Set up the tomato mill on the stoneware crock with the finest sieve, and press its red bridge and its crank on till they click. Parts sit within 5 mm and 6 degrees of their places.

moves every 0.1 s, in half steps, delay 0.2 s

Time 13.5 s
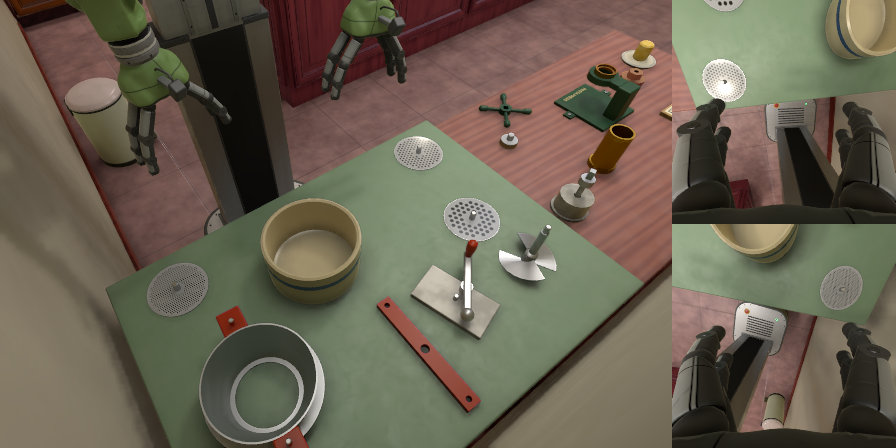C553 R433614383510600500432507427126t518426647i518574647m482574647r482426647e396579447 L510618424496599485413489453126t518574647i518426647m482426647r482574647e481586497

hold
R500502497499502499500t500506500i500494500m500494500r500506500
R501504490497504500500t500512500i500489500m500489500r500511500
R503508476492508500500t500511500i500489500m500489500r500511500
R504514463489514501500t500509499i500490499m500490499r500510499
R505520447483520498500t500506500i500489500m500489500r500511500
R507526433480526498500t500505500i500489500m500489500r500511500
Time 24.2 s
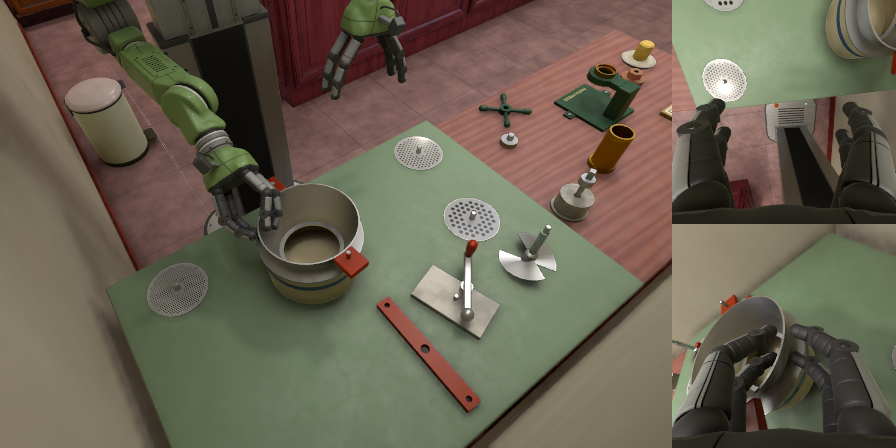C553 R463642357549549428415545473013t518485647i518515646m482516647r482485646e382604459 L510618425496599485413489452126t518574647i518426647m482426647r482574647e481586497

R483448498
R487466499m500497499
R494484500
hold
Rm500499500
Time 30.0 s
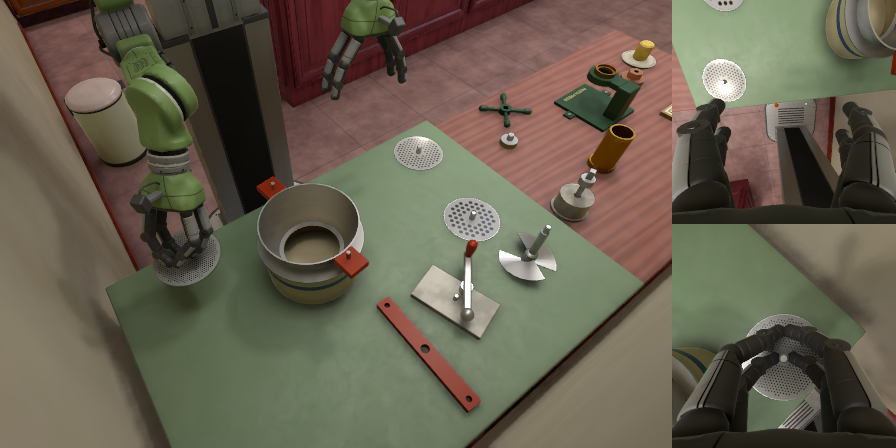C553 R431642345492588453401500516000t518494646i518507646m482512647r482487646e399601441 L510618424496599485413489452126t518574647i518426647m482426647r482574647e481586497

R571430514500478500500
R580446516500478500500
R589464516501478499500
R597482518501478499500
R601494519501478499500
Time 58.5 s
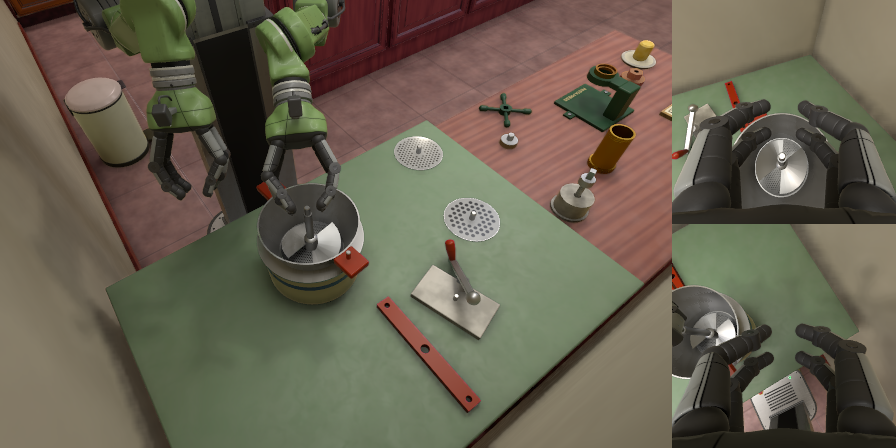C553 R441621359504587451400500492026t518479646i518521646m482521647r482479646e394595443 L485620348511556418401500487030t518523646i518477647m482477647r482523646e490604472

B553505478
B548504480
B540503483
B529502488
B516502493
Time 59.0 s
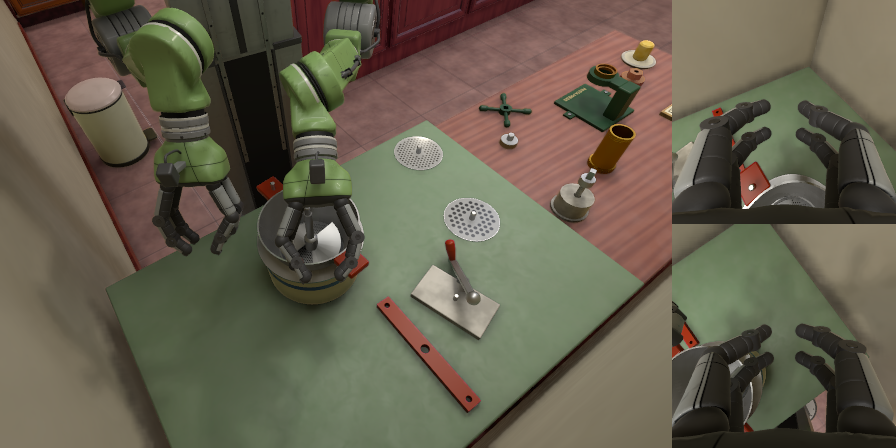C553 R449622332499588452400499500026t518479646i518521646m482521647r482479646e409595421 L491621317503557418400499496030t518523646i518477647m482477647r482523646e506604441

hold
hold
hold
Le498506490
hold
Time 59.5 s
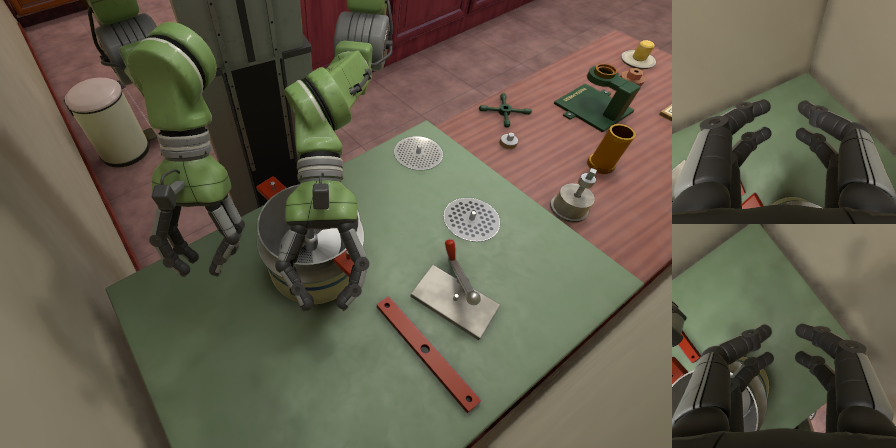C553 R449622328498588452400499502026t518479646i518521646m482521647r482479646e410595418 L492621312502557418400499497030t518523646i518477647m482477647r482523646e508604437

hold
hold
hold
hold
hold
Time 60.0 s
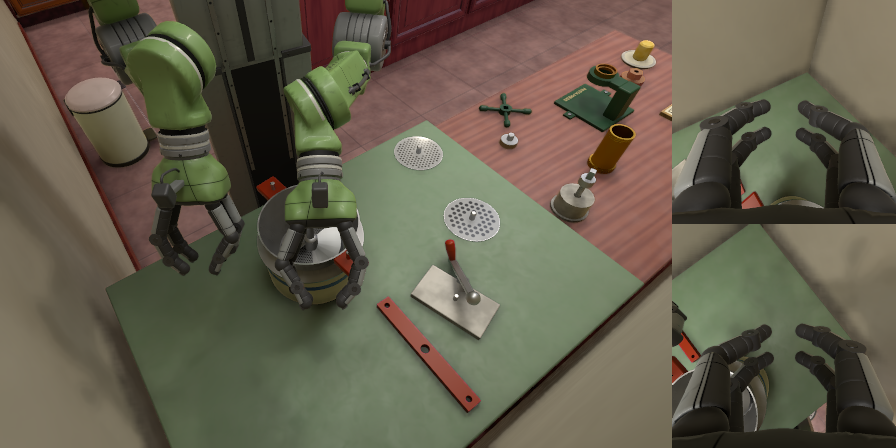C553 R449622327498588452400499502026t518479646i518521646m482521647r482479646e411595418 L492621312502557418400499497030t518523646i518477647m482477647r482523646e508604436

L503502503501500501500t500506500i500494500m500494500r500506500
L510508501506498503500
L518518501512496505500
L524524500516492509500
L531532501522490512500
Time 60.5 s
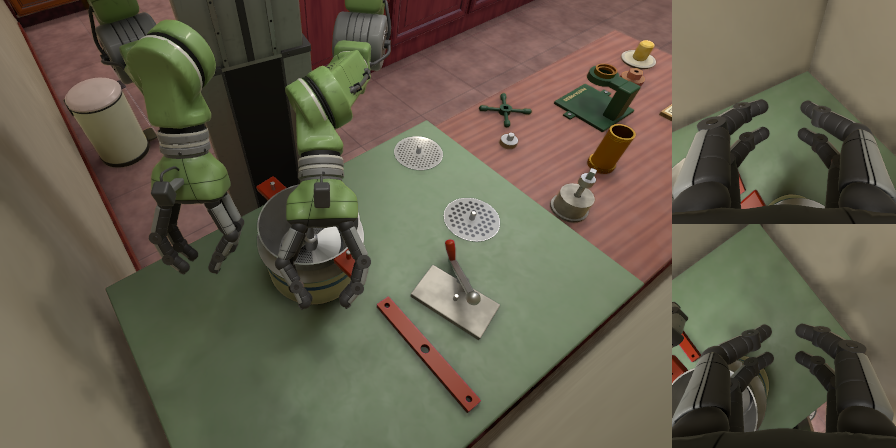C553 R449622328498588452400499502026t518479646i518521646m482521647r482479646e411595418 L492622313502558419400499497038t518527646i518473647m482473647r482527647e508604436

L538540502527488511500
L544544502530488514500
L545544501530486514500
L545546501532484513500
L545546501532484510500
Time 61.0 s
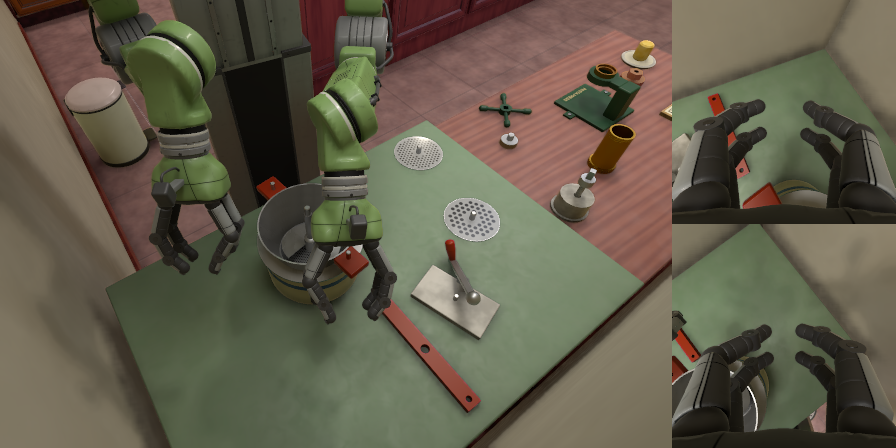C553 R449622328498588452400499502026t518479646i518521646m482521647r482479646e410595418 L501632313502574432401490487042t518529646i518471647m482471647r482529647e508603430

L545546501532484510500
L545546503532484510500
L545546503532482510500
L545546501530482508500
L545546501530482506500
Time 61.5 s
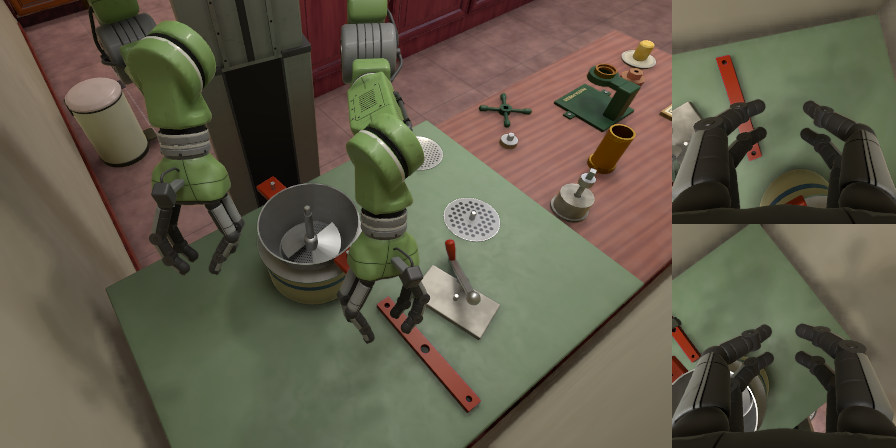C553 R449622328498588452400499502026t518479646i518521646m482521647r482479646e410595418 L514646313501591459406486468042t518529646i518471647m482471647r482529647e511599414

L545546501531482504500
L545546501531482504500
L541544499529482504500
L537538501523484502500
L528528501518488501500
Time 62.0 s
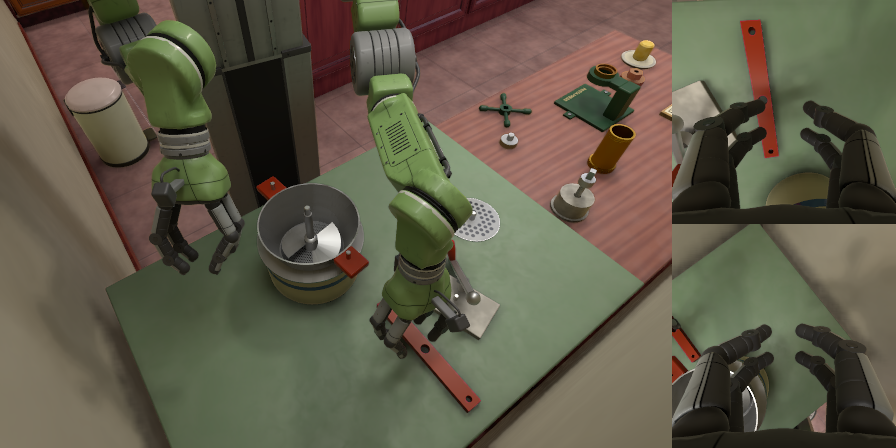C553 R449622328498588452400499502026t518479646i518521646m482521647r482479646e410595418 L525658314500599483413492451042t518529646i518471647m482471647r482529647e515594401

L519518503514492499500
L511510502508494500500
hold
L501500501500500500500
L500498503
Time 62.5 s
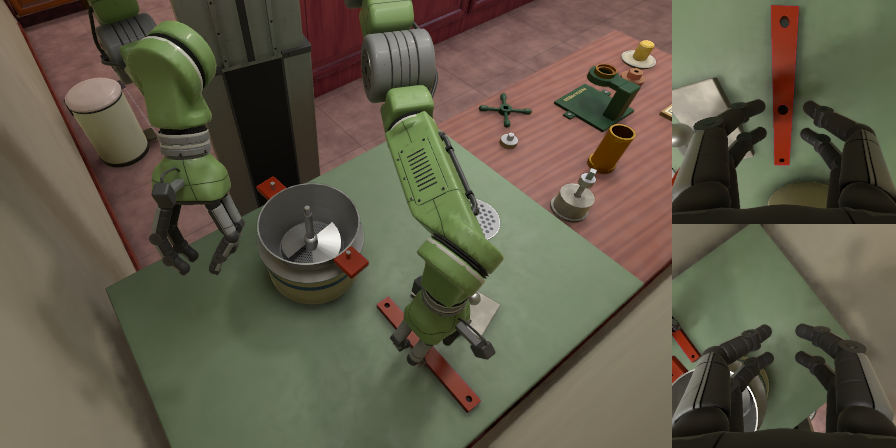C553 R449622328498588452400499502026t518479646i518521646m482521647r482479646e410595418 L532665314500600500419500442042t518529646i518471647m482471647r482529647e519588389

hold
L500500503
L499504501
L499510501
L500516500
L501522501
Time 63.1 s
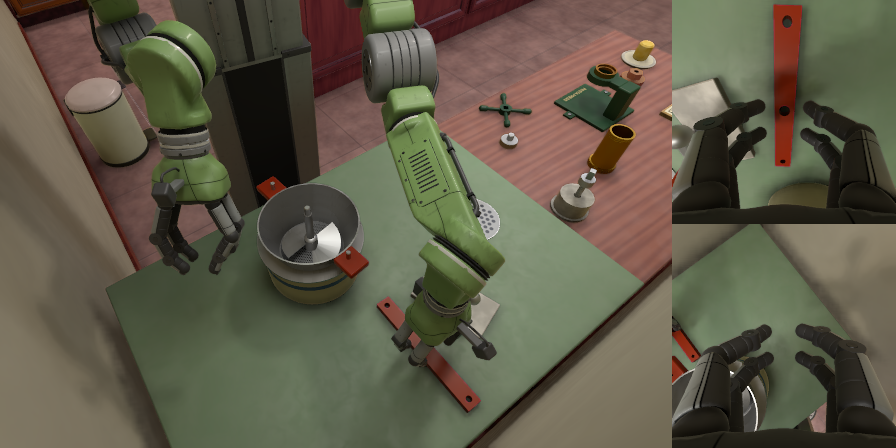C553 R449622328498588452400499502026t518479646i518521646m482521647r482479646e410595418 L532666314500600500419500442042t518529646i518471647m482471647r482529647e519588389

L501524501
L500522503500500500500t500498500i500503500m500503500r500497500
L500518503t500496500i500505500m500505500r500495500
L500510503t500496500i500505500m500505500
L500504503t500496500i500505500m500505500r500495500
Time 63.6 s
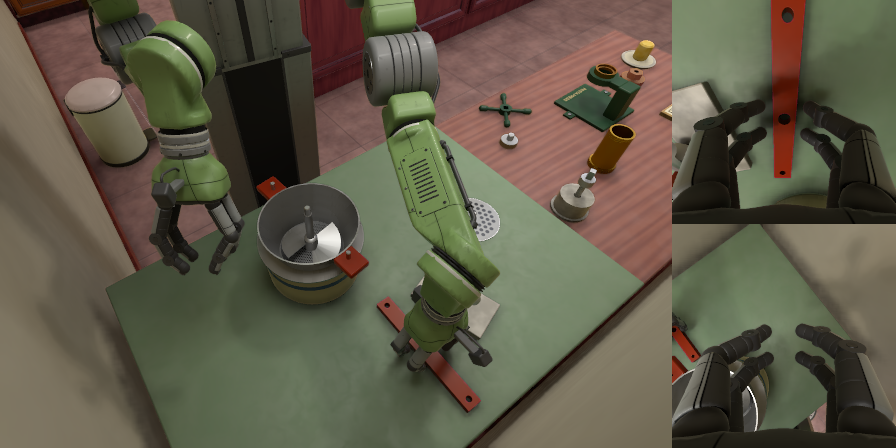C553 R449622328498588452400499502026t518479646i518521646m482521647r482479646e410595418 L532672314500600500419500442039t518528646i518472647m482472647r482528647e520588387

Lt500496500i500505500m500505500r500495500
Lt500496500i500505500m500505500r500495500
Lt500496500i500505500m500505500r500495500
Lt500496500i500505500m500505500r500495500
Lt500497499i500505498m500505498r500495498
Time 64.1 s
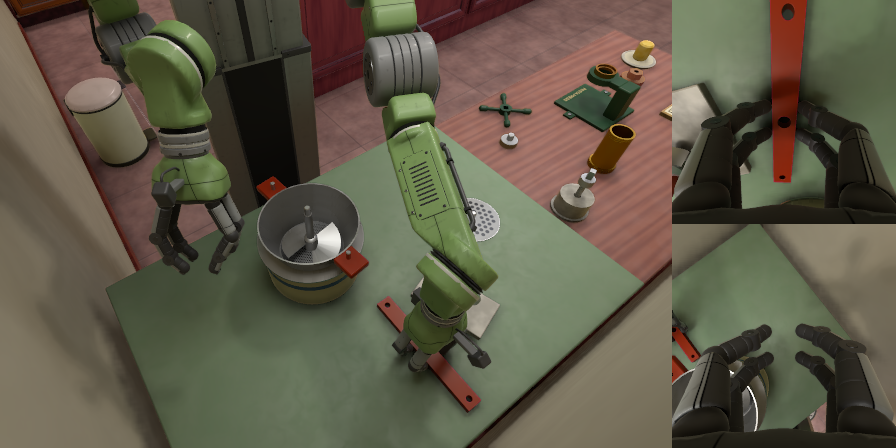C553 R449622328498588452400499502026t518479646i518521646m482521647r482479646e410595418 L532673314500600500419500442026t518521646i518479647m482479647r482521647e520588387

L499500501t500490496i500516494m500516494r500484494
L499492501t500483492i500526488m500526488r500474488
L499478501t500480491i500529486m500529486r500471486
L500456503t500481492m500528487r500472487
L500438503
L500422503i500528487
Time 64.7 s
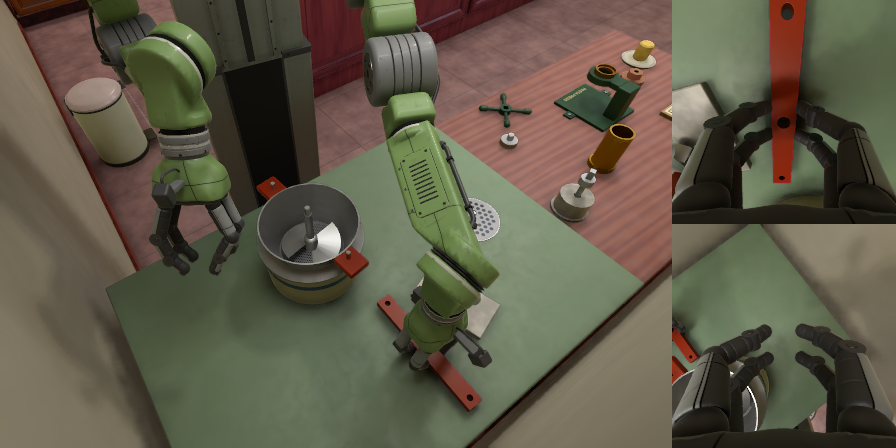C553 R449622328498588452400499502026t518479646i518521646m482521647r482479646e410595418 L532669314500600500419500442022t518519646i518481646m482481646r482519646e519588388

L500414503
L500408500
L500408500
L500408500
L497410503
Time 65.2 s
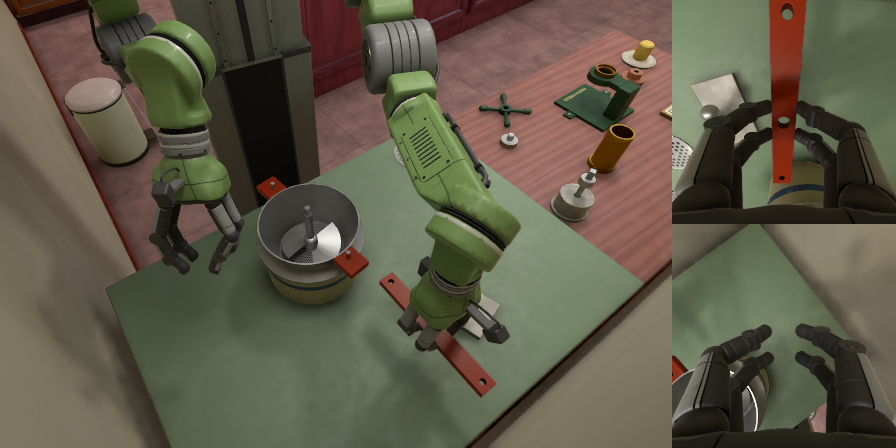C553 R449622328498588452400499502026t518479646i518521646m482521647r482479646e410595418 L532649314500600499419500442022t518519646i518481646m482481646r482519646e519585391

L492414509
L484422518
L466436531501498501500
L450448546501496501500
L435464560501496499500
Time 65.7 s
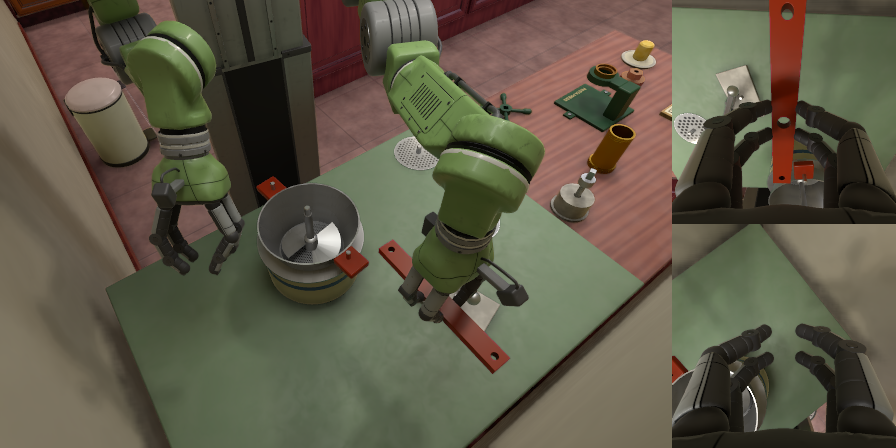C553 R449622328498588452400499502026t518479646i518521646m482521647r482479646e410595418 L529627317500600499419499441022t518519646i518481646m482481646r482519646e518577393

L424474569501496499500
L420482573503496500500
L420486573501494501500
L420492573501494501500
L420498573503494500500
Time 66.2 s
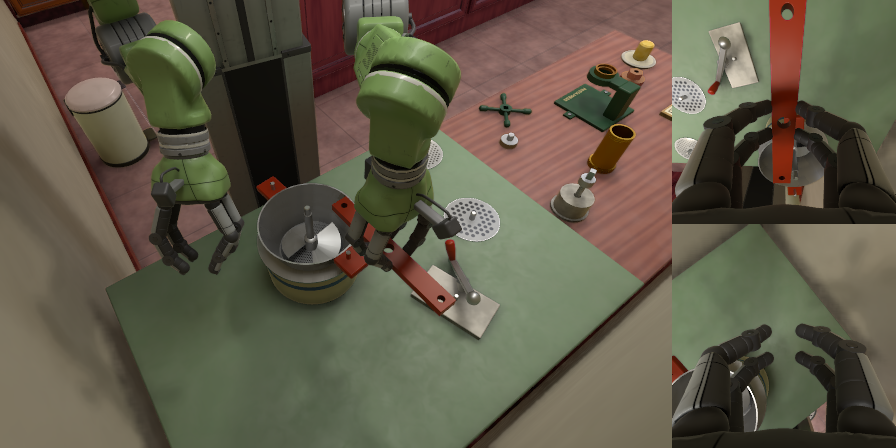C553 R449622328498588452400499502026t518479646i518521646m482521647r482479646e410595418 L510620334500600499421500438022t518519646i518481646m482481646r482519646e510579409

L420500573
L421502572501496501500
L430506566501496501500
L439512555501496501500
L457518539
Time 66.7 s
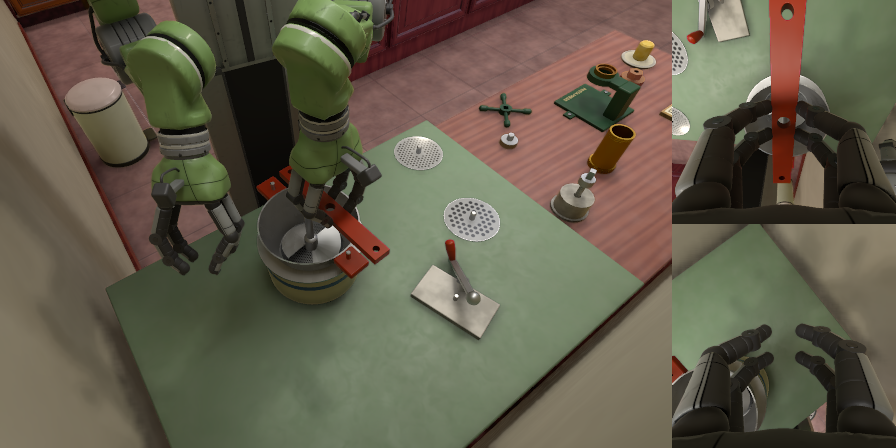C553 R449622328498588452400499502026t518479646i518521646m482521647r482479646e411595418 L492620350500600499424500435022t518519646i518481646m482481646r482519646e506581421

L474522525501498501500
L489520512
L496516504
L499506501501500501500
L500500503
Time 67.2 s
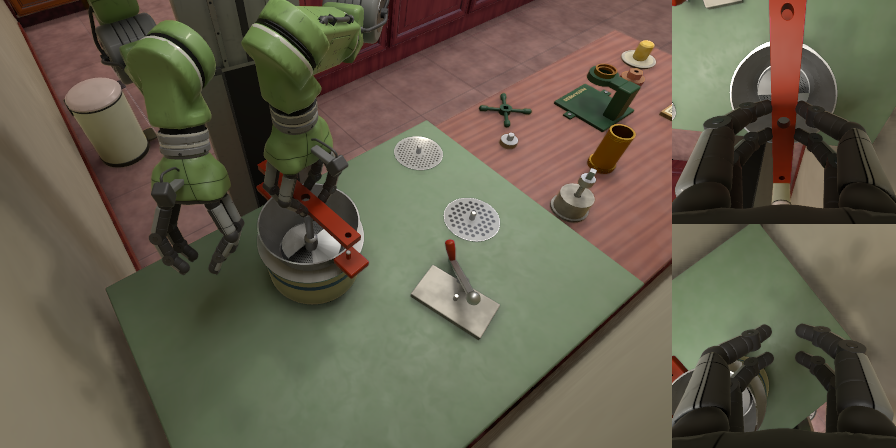C553 R449622328498588452400499502026t518479646i518521646m482521647r482479646e411595418 L484624357500600499425500434022t518519646i518481646m482481646r482519646e505585428

hold
hold
L500502503
L501506501
L501512501497498500500
L501518501
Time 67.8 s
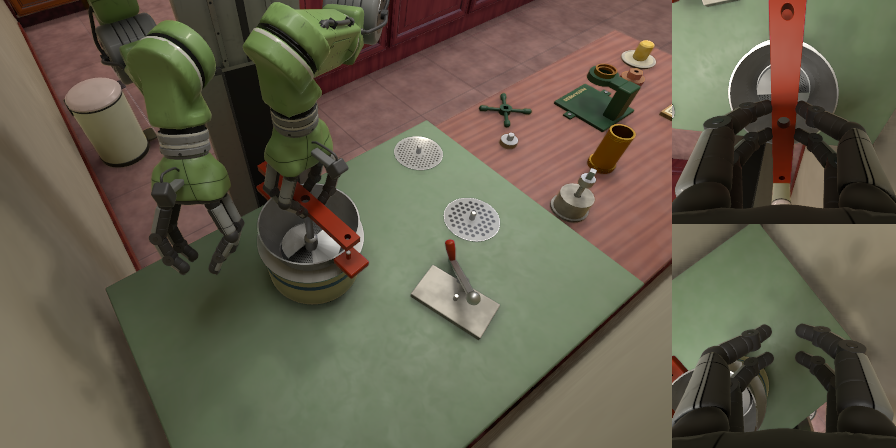C553 R449622328498588452400499502026t518479646i518521646m482521647r482479646e411595418 L483625358500600500425500434022t518519646i518481646m482481646r482519646e505586428

L500522503
L500522503
L500520503
L500516503
L501512501
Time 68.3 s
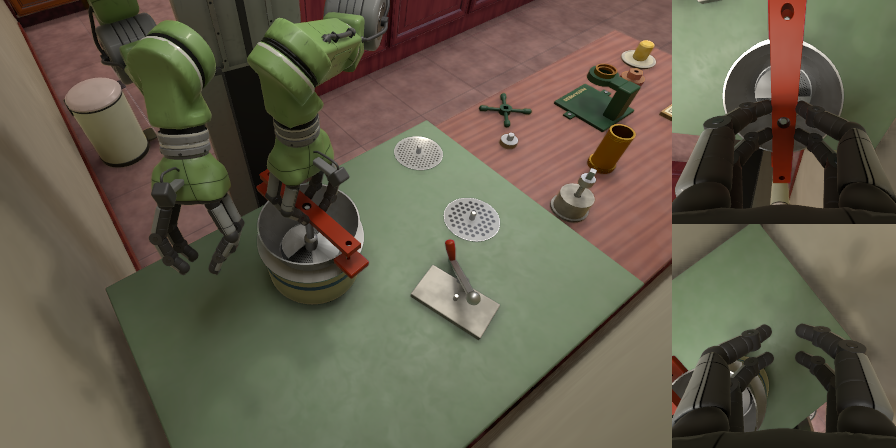C553 R449622328498588452400499502026t518479646i518521646m482521647r482479646e411595418 L484630357500600499426499433022t518519646i518481646m482481646r482519646e505590429

L500512503
L500510503
L500508503
hold
hold
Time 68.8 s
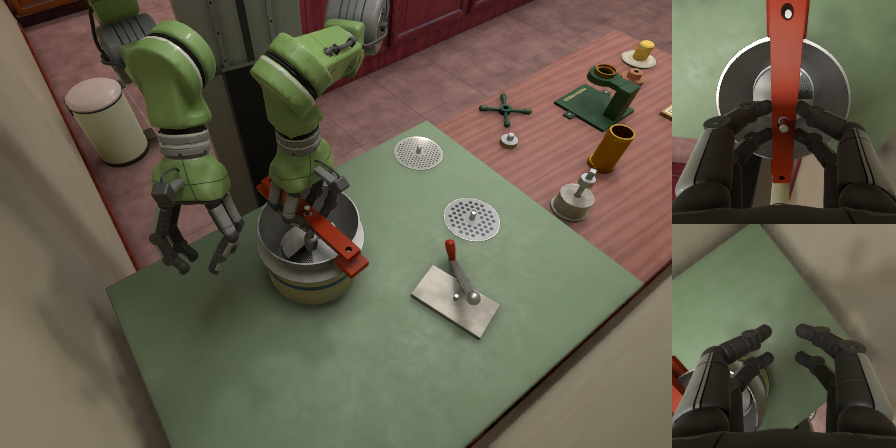C553 R449622328498588452400499502026t518479646i518521646m482521647r482479646e411595418 L484634358500600499426499433022t518519646i518481646m482481646r482519646e505592429

hold
L500504500t500472486i500540477m500540477r500460477
L500508500t500466480i500547467m500547468r500453467
L500516503i500548466m500548467
L500520503
L500524503t500466480r500453467
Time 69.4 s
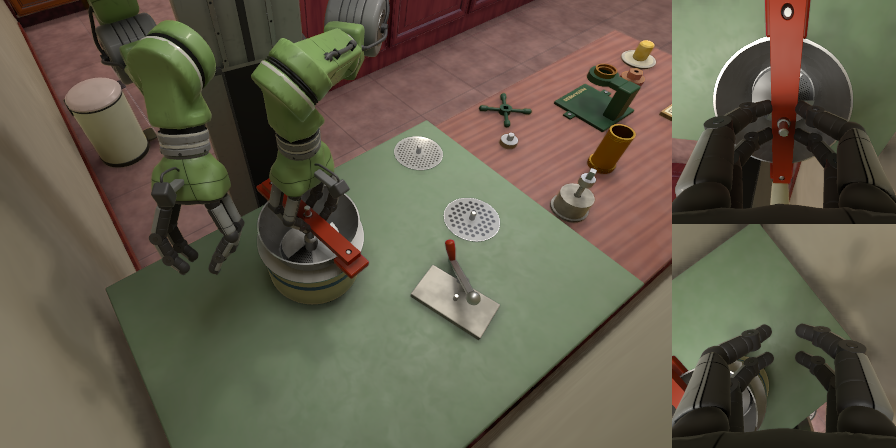C553 R449622328498588452400499502026t518479646i518521646m482521647r482479646e411595418 L484636357500600499426499433021t518518645i518481646m482481646r482518646e505593429

L500530503
L500532503
hold
L500530503
L500524503
